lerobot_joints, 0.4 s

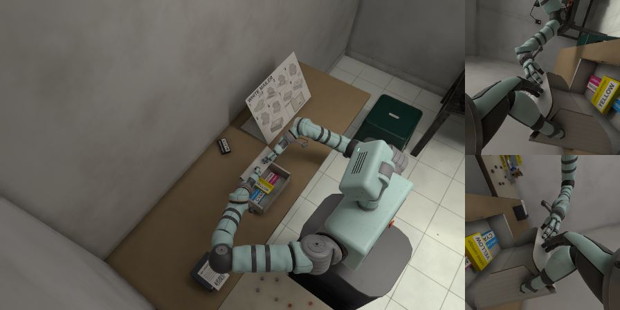R joints 31 28 -14 108 100 -79 -43, 479 -67 198, 45 40 -80, -15 91 38, 75, tips 14 -4 105, 18 84 105, 4 83 105. L joints 82 67 -95 115 7 2 43, 473 70 198, 49 -36 -80, 8 93 -37, 76, tips 14 5 104, 18 -84 105, 3 -83 106. Torso joints 286. Base. Camera 14 586 1542, 38 -35 -86, -74 -66 -6
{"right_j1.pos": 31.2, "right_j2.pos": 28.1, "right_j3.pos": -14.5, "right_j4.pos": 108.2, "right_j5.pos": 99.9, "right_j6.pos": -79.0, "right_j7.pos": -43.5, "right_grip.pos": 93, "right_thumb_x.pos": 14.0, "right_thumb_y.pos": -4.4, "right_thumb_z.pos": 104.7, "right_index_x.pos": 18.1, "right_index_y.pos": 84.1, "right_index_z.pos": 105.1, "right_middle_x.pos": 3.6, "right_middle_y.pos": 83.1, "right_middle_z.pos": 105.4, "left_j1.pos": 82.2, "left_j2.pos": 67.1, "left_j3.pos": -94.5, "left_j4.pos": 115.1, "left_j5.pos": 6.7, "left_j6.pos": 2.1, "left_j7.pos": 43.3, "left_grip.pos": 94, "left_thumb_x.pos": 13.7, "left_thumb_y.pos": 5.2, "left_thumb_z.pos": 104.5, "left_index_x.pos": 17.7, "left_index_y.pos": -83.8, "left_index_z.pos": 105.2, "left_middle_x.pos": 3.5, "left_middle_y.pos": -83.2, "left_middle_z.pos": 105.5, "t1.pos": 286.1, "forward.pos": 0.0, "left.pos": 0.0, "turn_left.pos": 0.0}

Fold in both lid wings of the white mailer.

{"right_j1.pos": 30.8, "right_j2.pos": 26.9, "right_j3.pos": -11.3, "right_j4.pos": 102.6, "right_j5.pos": 108.4, "right_j6.pos": -75.5, "right_j7.pos": -39.4, "right_grip.pos": 75, "right_thumb_x.pos": 12.5, "right_thumb_y.pos": 0.7, "right_thumb_z.pos": 105.6, "right_index_x.pos": 18.3, "right_index_y.pos": 83.8, "right_index_z.pos": 105.2, "right_middle_x.pos": 3.7, "right_middle_y.pos": 83.2, "right_middle_z.pos": 105.4, "left_j1.pos": 80.4, "left_j2.pos": 67.4, "left_j3.pos": -93.0, "left_j4.pos": 115.1, "left_j5.pos": 5.6, "left_j6.pos": 2.2, "left_j7.pos": 42.1, "left_grip.pos": 70, "left_thumb_x.pos": 12.7, "left_thumb_y.pos": -2.8, "left_thumb_z.pos": 105.5, "left_index_x.pos": 17.7, "left_index_y.pos": -78.8, "left_index_z.pos": 106.2, "left_middle_x.pos": 3.4, "left_middle_y.pos": -79.5, "left_middle_z.pos": 105.4, "t1.pos": 286.0, "forward.pos": 0.0, "left.pos": -0.1, "turn_left.pos": 0.0}
